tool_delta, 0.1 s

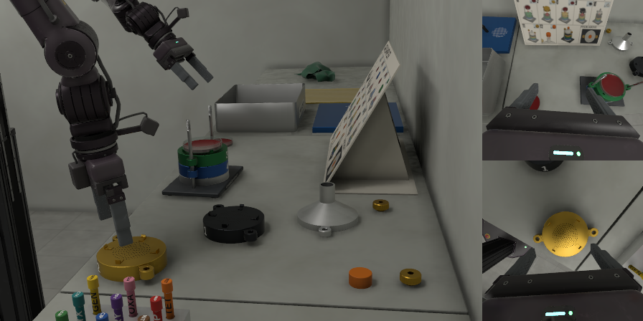R -223 362 855, 8 100 4, 46 0 -89, 110. L -115 235 1440, 65 73 -21, -30 -1 -95, 95. Base. Camera 438, -2 30 95, 100 5 0

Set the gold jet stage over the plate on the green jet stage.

R484507516500492498500 L491452475506501496500 B500500500
